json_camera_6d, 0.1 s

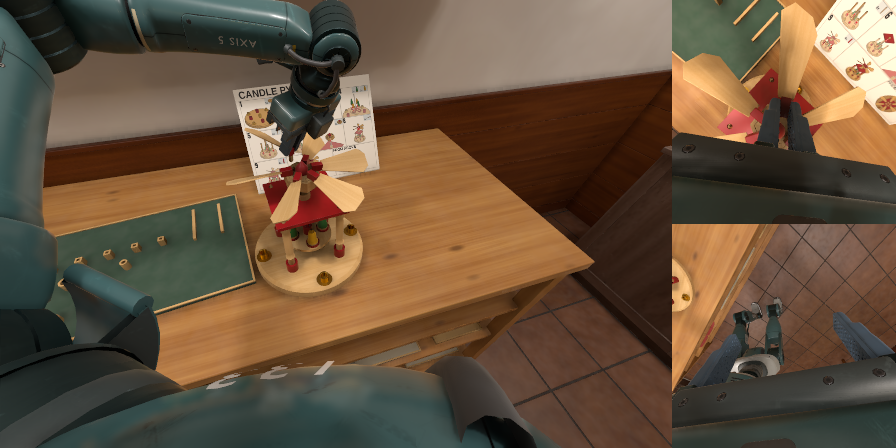R 402 -86 109, 0 70 72, 92 28 -27, 110. L -86 -145 504, -40 37 84, 62 -56 54, 11. Base. Head 23 46. Camera 553, 0 -70 -72
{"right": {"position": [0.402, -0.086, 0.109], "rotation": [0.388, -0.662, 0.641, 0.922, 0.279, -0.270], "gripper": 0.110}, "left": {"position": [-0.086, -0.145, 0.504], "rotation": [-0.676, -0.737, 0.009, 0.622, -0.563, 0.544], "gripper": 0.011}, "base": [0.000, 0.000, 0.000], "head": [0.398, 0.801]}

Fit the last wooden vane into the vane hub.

{"right": {"position": [0.402, -0.086, 0.109], "rotation": [0.388, -0.662, 0.641, 0.922, 0.279, -0.270], "gripper": 0.110}, "left": {"position": [-0.087, -0.141, 0.507], "rotation": [-0.705, -0.706, 0.071, 0.621, -0.566, 0.542], "gripper": 0.006}, "base": [0.000, 0.000, 0.000], "head": [0.396, 0.799]}
